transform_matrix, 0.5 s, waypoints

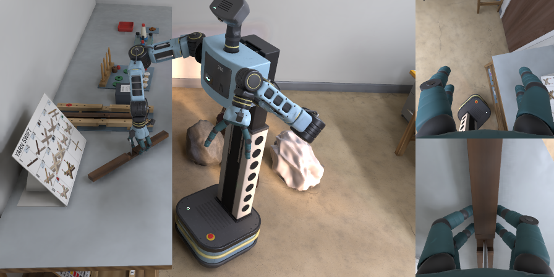R 445 -95 38, 0 0 -100, -27 96 0, 28, tips 19 -22 130, 19 23 131, -19 23 131, -19 -22 131. L 402 471 435, 42 24 -88, 73 -67 16, 112, tips 19 66 131, 19 -66 131, -19 -66 131, -19 66 131. Base. Camera 1017 1185 1196, -47 -63 -61, -83 55 7
right matrix: -0.963 -0.269 -0.001 0.445 -0.269 0.963 0.002 -0.095 0.000 0.002 -1.000 0.038; gripper: 0.028; thumb: 0.019 -0.022 0.130; index: 0.019 0.023 0.131; middle: -0.019 0.023 0.131; ring: -0.019 -0.022 0.131
left matrix: 0.544 0.729 0.416 0.402 0.707 -0.665 0.241 0.471 0.452 0.163 -0.877 0.435; gripper: 0.112; thumb: 0.019 0.066 0.131; index: 0.019 -0.066 0.131; middle: -0.019 -0.066 0.131; ring: -0.019 0.066 0.131
base: 0.000 0.000 0.000

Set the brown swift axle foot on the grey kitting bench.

right matrix: -0.963 -0.269 0.021 0.445 -0.269 0.963 0.010 -0.094 -0.023 0.004 -1.000 0.015; gripper: 0.014; thumb: 0.019 0.013 0.110; index: 0.019 -0.028 0.091; middle: -0.019 -0.028 0.091; ring: -0.019 0.028 0.092
left matrix: 0.547 0.730 0.410 0.402 0.706 -0.665 0.241 0.471 0.449 0.158 -0.880 0.435
base: 0.000 0.000 0.001
